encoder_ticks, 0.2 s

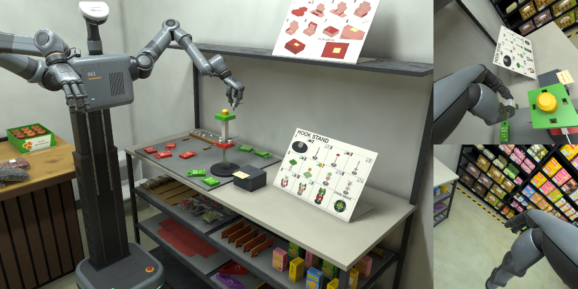R joints 1 122 16 124 100 -57 46, 525 -303 520, 0 0 -100, 100 0 0, 96, tips 17 -13 122, 29 106 123, 6 107 125, -18 107 121. L joints 42 134 -69 130 74 -26 56, 440 520 363, 1 0 -100, -94 -35 0, 2, tips 17 -33 124, 24 -56 125, 6 -45 63, -14 -43 56. Torso joints 858. Base. Camera 1685 -734 806, -69 63 -35, 67 74 -1
2056,3436,2233,3459,3183,1405,2571,96,17,-13,122,29,106,123,6,107,125,-18,107,121,2524,3576,1260,3527,2889,1750,2683,2,17,-33,124,24,-56,125,6,-45,63,-14,-43,56,858,0,0,2048

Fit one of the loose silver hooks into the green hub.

2056,3435,2232,3459,3183,1405,2571,96,17,-13,122,29,106,124,6,107,125,-18,107,121,2524,3576,1259,3535,2875,1748,2698,0,21,-48,119,22,-40,118,6,-45,63,-13,-43,56,858,0,0,2048
